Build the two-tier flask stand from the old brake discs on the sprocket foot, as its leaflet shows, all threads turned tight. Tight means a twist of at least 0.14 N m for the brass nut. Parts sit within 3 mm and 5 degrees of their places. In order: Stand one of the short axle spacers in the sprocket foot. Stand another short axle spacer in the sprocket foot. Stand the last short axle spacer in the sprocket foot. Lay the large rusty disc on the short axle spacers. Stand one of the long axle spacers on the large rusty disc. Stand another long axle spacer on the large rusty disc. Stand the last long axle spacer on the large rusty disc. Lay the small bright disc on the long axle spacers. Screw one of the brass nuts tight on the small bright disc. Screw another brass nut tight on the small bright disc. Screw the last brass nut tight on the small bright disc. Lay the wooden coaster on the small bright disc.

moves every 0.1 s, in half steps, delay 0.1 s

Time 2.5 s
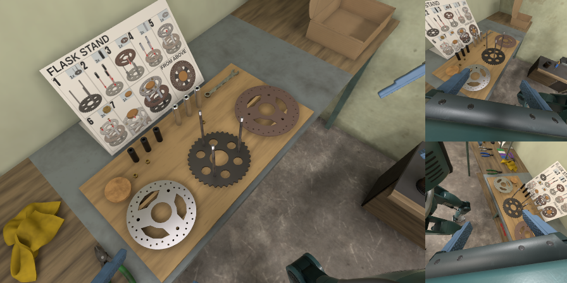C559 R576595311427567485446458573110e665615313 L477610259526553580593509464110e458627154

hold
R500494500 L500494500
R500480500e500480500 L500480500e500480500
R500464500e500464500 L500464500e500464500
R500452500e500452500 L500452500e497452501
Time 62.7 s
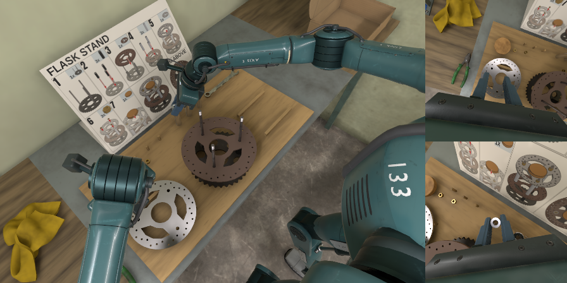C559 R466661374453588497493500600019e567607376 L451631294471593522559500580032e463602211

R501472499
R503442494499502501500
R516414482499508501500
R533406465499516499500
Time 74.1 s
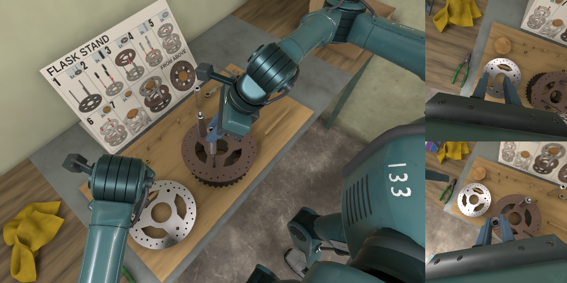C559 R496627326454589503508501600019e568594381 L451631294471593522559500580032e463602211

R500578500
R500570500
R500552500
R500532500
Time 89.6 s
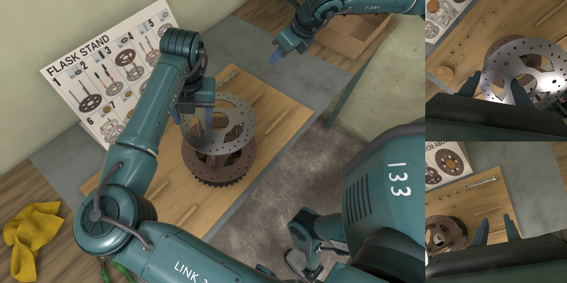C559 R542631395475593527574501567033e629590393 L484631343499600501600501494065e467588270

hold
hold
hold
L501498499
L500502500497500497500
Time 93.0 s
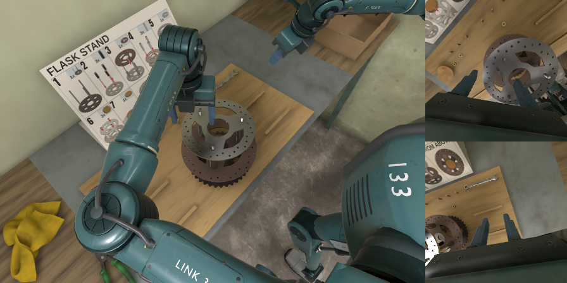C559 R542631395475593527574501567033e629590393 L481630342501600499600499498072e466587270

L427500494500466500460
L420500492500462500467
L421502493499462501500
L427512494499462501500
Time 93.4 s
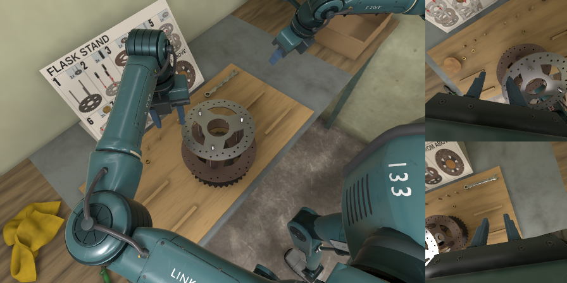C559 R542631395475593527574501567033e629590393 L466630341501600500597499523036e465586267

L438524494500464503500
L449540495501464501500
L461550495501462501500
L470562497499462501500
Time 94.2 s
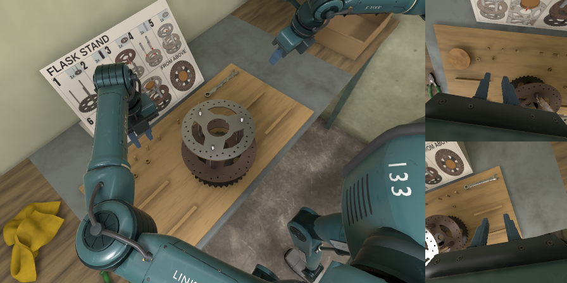C559 R542631395475593527574501567033e629590393 L449650339501600500571500570026e466596267

L485582498499472501500
L487568498499484501500
L492552500500494500500
L494528500
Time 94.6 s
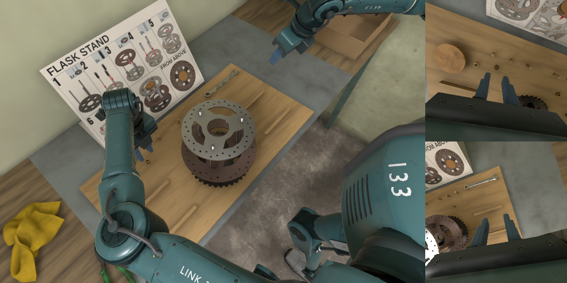C559 R542631395475593527574501567033e629590393 L446666339500600499558500581026e469602269

hold
hold
hold
L500510500501494501500
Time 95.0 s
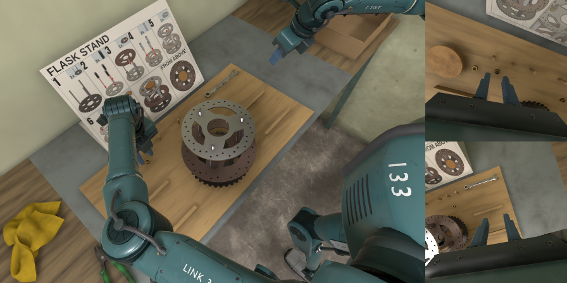C559 R542631395475593527574501567033e629590393 L445668339500600500558500581026e470603269

L499518501501490501500
L499524501500490500500
L498524504500492500500
L500524503500494500500
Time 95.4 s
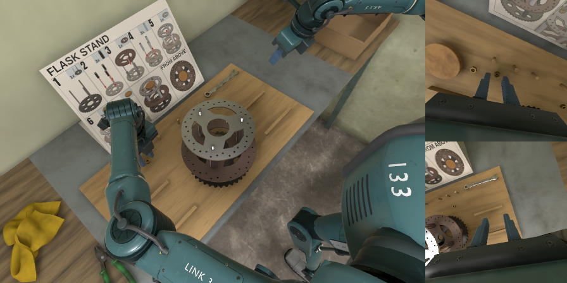C559 R542631395475593527574501567033e629590393 L445673339500600500553500585026e471605270

L501520501
hold
hold
hold
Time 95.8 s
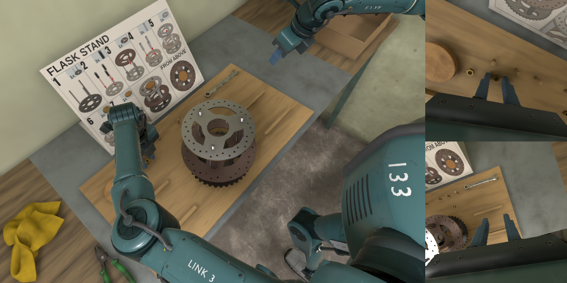C559 R542631395475593527574501567033e629590393 L445675339500600500552500585026e472606271

L499500499500500500474
hold
L500500500
hold
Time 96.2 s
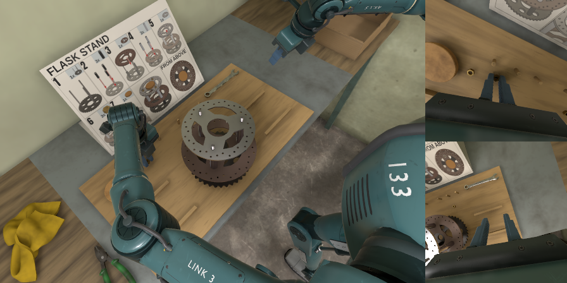C559 R542631395475593527574501567033e629590393 L445675339500600500552500585012e472606271

L500496500
L503476500
L507450499
L519426497
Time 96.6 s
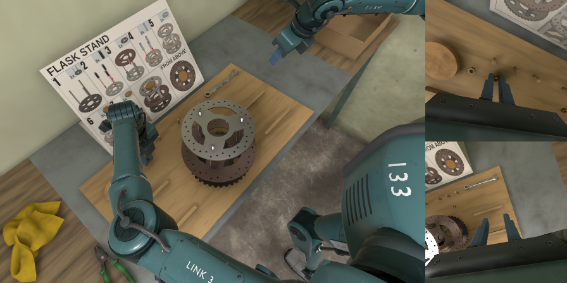C559 R542631395475593527574501567033e629590393 L446670339500600500552500585012e470604269

L533414492
L540408491
L542406489499498499500
L547408490
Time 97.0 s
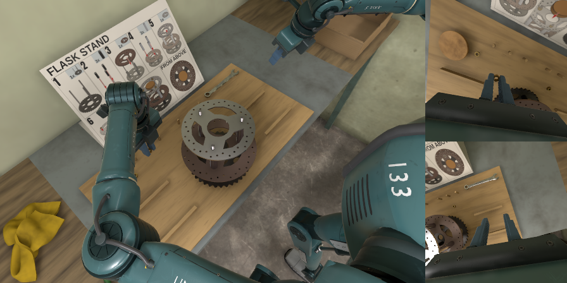C559 R542631395475593527574501567033e629590393 L453652337500600500552500586012e465597263

L553412487
L560416486
L566420483
L573428482
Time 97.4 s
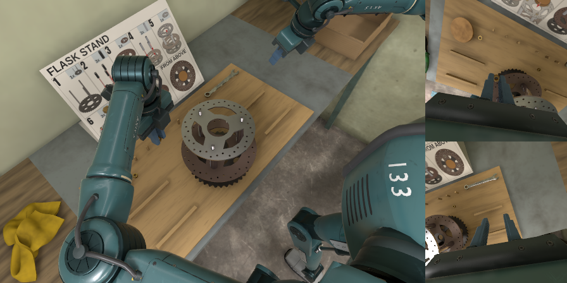C559 R542631395475593527574501567033e629590393 L466634334500600500551500586012e462590260

L577436481e496466498
L584444480499498499500e496456498
L587456477e497452500
L586492479e500474503
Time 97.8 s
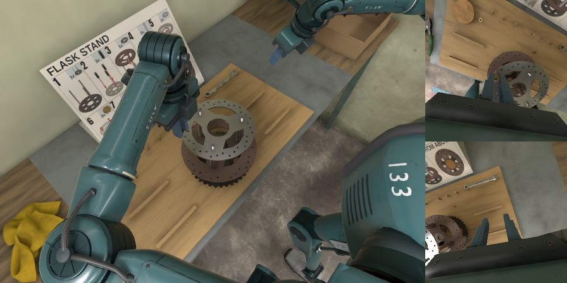C559 R542631395475593526574501567033e629590393 L483622330500600500551500586012e462582260

R500498500 L576524482e503506506
L557540486e503520506
L540534491
L522520494
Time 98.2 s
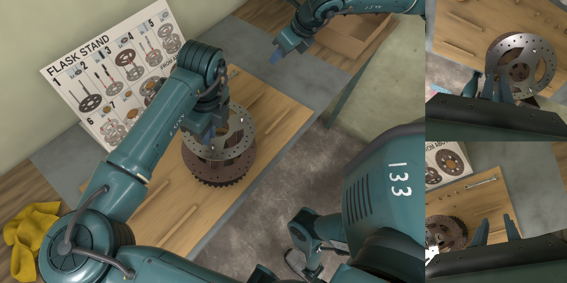C559 R542631395475593526574501567033e629590393 L495628327500600499550500586012e462584261

hold
hold
hold
L499504501
L499508499501500501500
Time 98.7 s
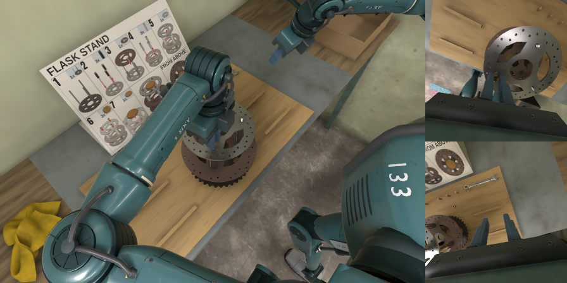C559 R542631395475593527574501567033e629590393 L496629326500600499551500586012e462584261

L499510499
L500512500
L500512500
L500512500
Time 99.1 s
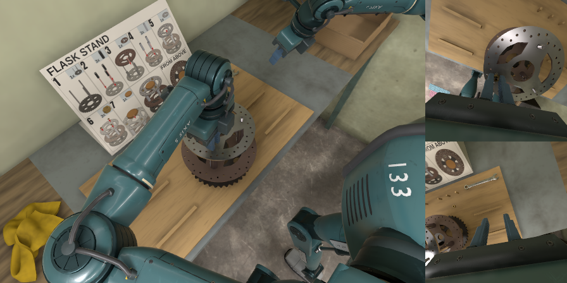C559 R542631395475593527574501567033e629590393 L496631326500600500551500586012e462585260

L500512500
L500512500
L500508500
L500500500
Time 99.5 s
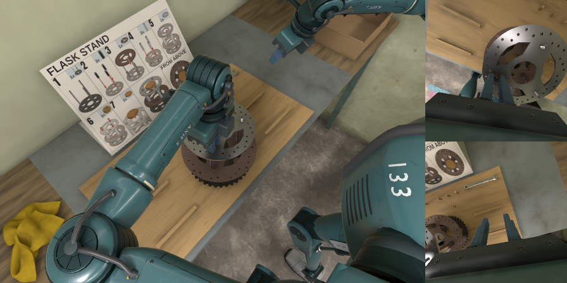C559 R542631395475593527574501567033e629590393 L496633326500600500551500586012e462586260

hold
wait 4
L499500499500542500500
L499500499500586500500
L499500499500606500500
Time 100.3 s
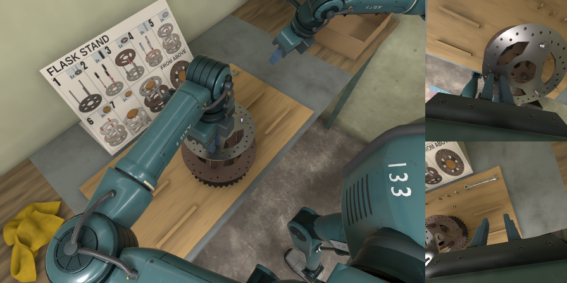C559 R542631395475593527574501567033e629590393 L496633326500600500567500575012e462586260

L499500499500606500500
L499500499500608500500
L499500499500608500500
L499500499500608497500
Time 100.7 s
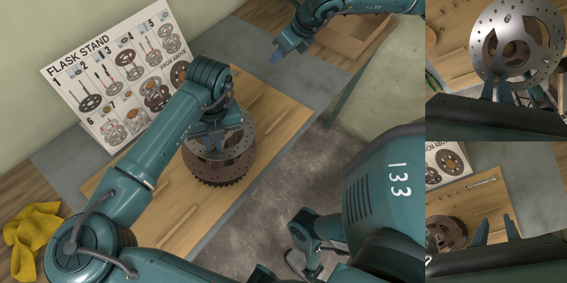C559 R542631395475593527574501567033e629590393 L496633326499600500600501507012e462586260

L499500499500606497500
L500500500499606499500
L500500500500608500500
L500500500500608500500
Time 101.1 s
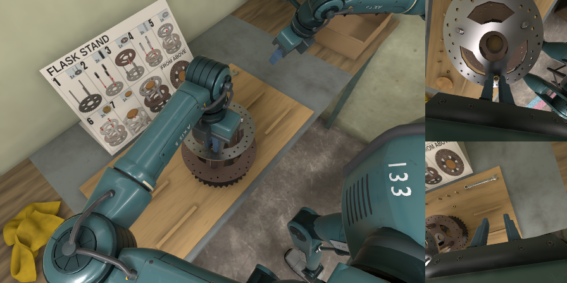C559 R542631395475593527574501567033e629590393 L496633326500600500576500435012e462585260

L500500500499608499500
L500500500499608499500
L500500500499608499500
L500500500499608499500
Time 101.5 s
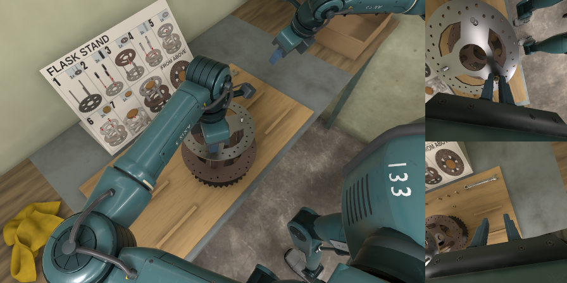C559 R542631395475593527574501567033e629590393 L496633326499600500509500400012e462585260

L500500500499606499500
L500500500499606499500
L500500500499608499500
L500500500499608499500
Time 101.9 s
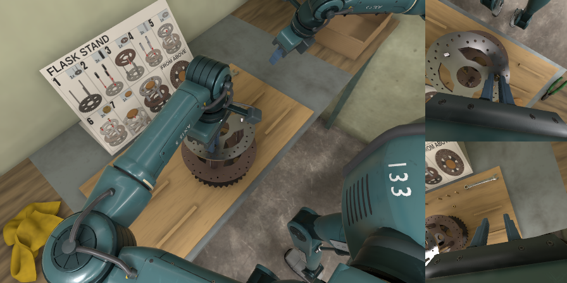C559 R542631395475593527574501567033e629590393 L496633327500600500437500422012e462585260

L500500500499608499500
L500500500500608500500
L500500500500600500500
L500500500500564500500
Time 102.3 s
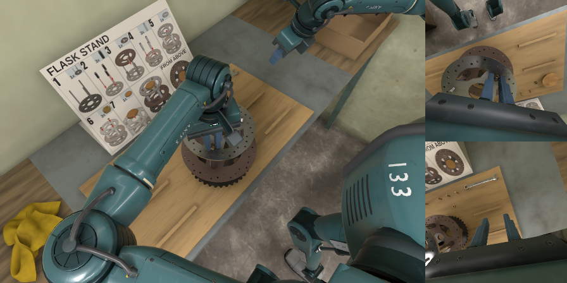C559 R542631395475593527574501567033e629590393 L496633327500600500401500489012e462584261

hold
hold
L499500499500500500500
hold
L499500499500492500510
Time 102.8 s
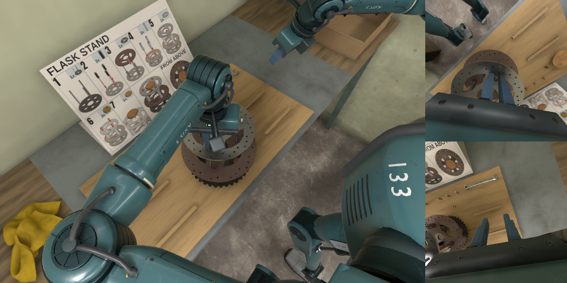C559 R542631395475593527574501567033e629590393 L496633327500600500400500508012e462584260

L499500499500454500509
L499500499500412500500
L501500499500390500500
L503500500500384500500e500498500
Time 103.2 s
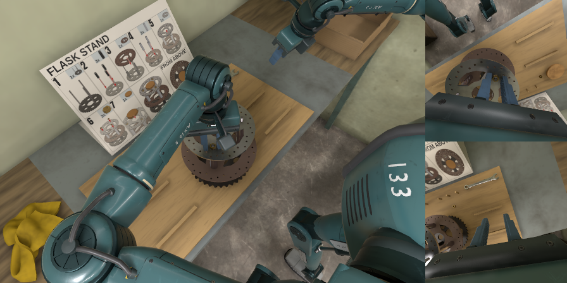C559 R542631395475593527574501567033e629590393 L496633326500600500406500467021e462585260

L500500500500384500500
L500500500500384500500
L500502500500384500500
L500500500499386501500
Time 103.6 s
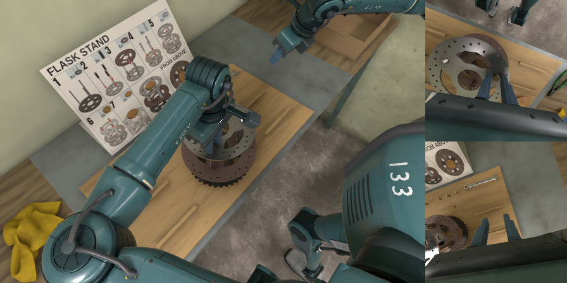C559 R542631395475593527574501567033e629589393 L496634326500600500461500408021e462585260

L500500500499386501500
L500500500500384500500
L500500500500384500500e499496499
L500500500500384500500
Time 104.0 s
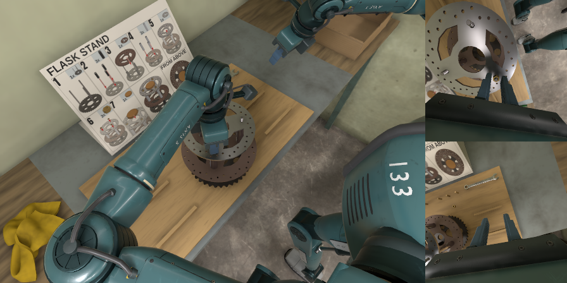C559 R542631395475593527574501567033e629590393 L496634326500600500542500409021e462585260

L500500500499384501500
L500500500499384501500
L500500500499386501500
L500500500501386501500
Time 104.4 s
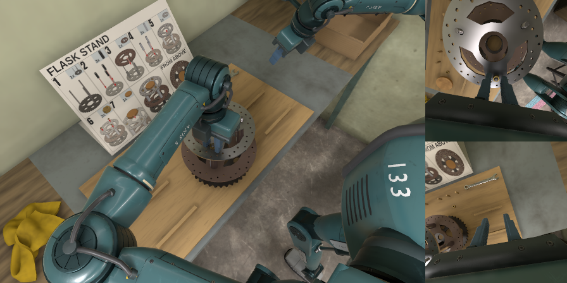C559 R542631395475593527574501567033e629590393 L496634326500600500595500470021e462585260

L500500500501384501500
L500500500499384501500
L500500500499384501500
L500500500500386500500
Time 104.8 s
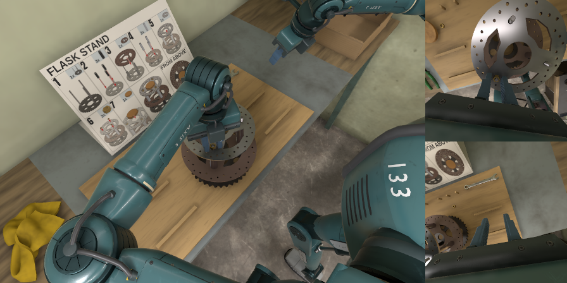C559 R542631395475593527574501567033e629590393 L496634326500600500586500550021e462586260

L500500500500386500500
L500500500499384501500
L500500500499384501500
L500500500500384500500
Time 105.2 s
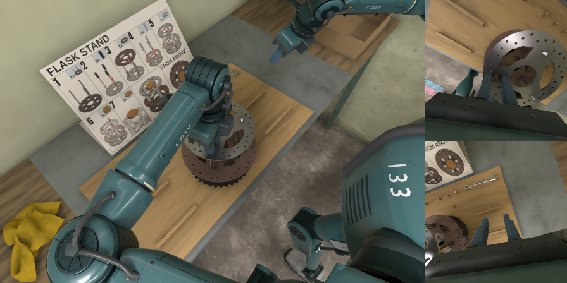C559 R542631395475593527574501567033e629590393 L496634326500600500521500598021e462587260

L500500500500384500500
L500500500499392501500e499494499
L500500500499432501500
L500500500500474500500
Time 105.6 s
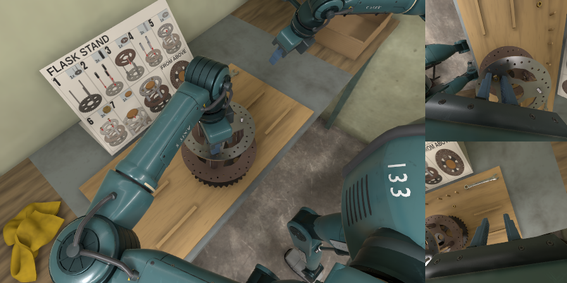C559 R542631395475593527574501567033e629590393 L496634326500600500446500584021e462587260

hold
L500500500500500500500
hold
L500500500500508500479
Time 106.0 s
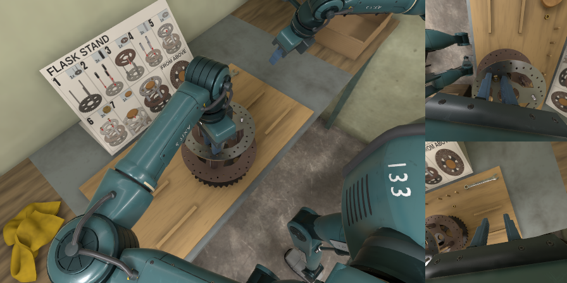C559 R542631395475593527574501567033e629590393 L496634326500600500442500581021e462587260

L500500500500546500500
L500500500500588500500
L500500500500610500500
L500500500500614497500
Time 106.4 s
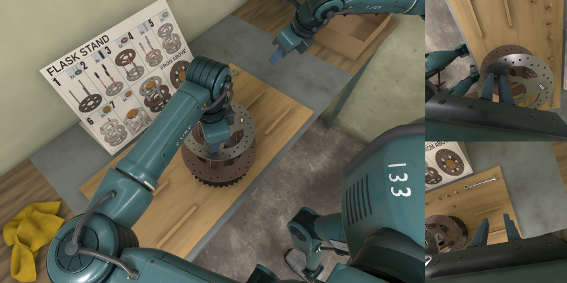C559 R542631395475593527574501567033e629590393 L496634326500600500490500600012e462587260

L500500500500616497500
L500500500501616499500
L501500499500616500500
L501500499500616500500
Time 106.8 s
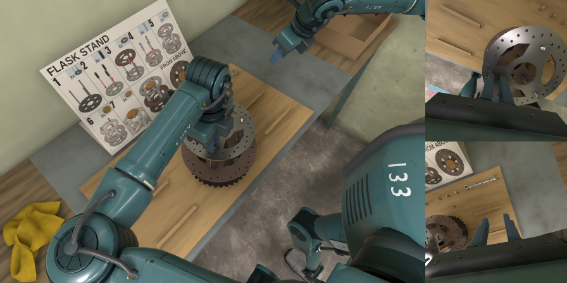C559 R542631395475593527574501567033e629590393 L496634327500600500567500574012e462586260

L501500499501616499500
L501500499501616499500
L501500499500614497500
L501500499499614499500
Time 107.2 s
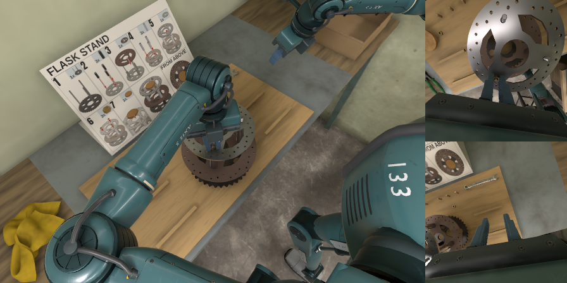C559 R542631395475593527574501567033e629590393 L496634327500600500600500500012e462586260

L501500499500616500500
L501500499501616499500
L499500499500616497500
L499500499499616499500
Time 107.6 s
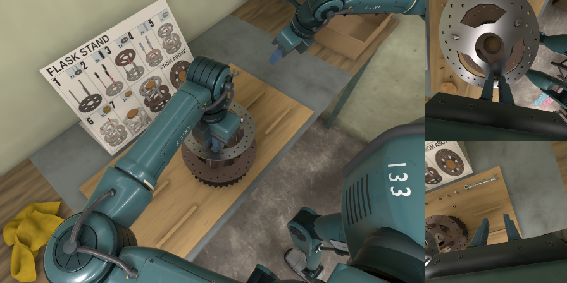C559 R542631395475593527574501567033e629590393 L496634327500600500567500426012e462585260

L499500499500614500500
L499500499500614500500
L499500499499616499500
L499500499499616499500
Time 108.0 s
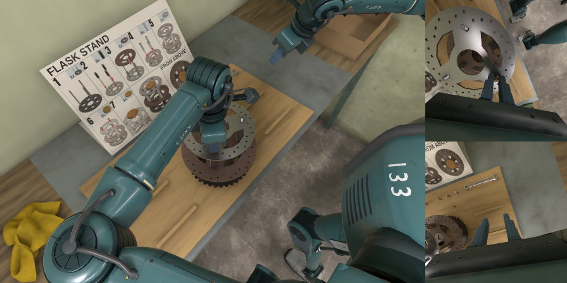C559 R542631395475593527574501567033e629590393 L496634326500600500491500400012e462585260

L500500500500616500500
L500500500500614500500
L500500500500614500500
L500500500500616497500
